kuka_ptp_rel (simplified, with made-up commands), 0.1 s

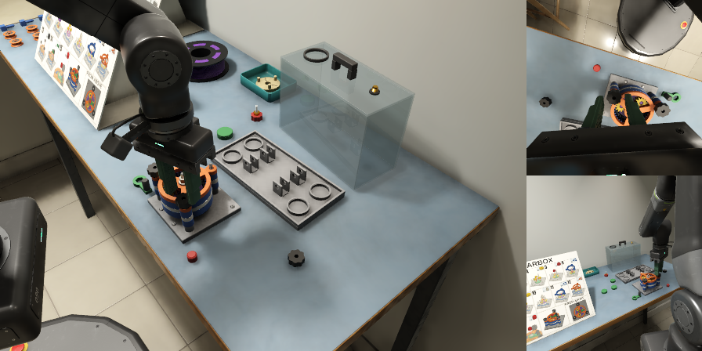R joints -2 24 108 0 48 140, 428 -52 100, 0 0 -100, -68 74 0, 34. Torso joints 458. Base. Camera 407 -542 567, 22 70 -68, 95 -31 -1

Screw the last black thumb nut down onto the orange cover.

PTP_REL {A1 0.81, A2 0.38, A3 -1.53, A4 0.00, A5 1.19, A6 -8.21}
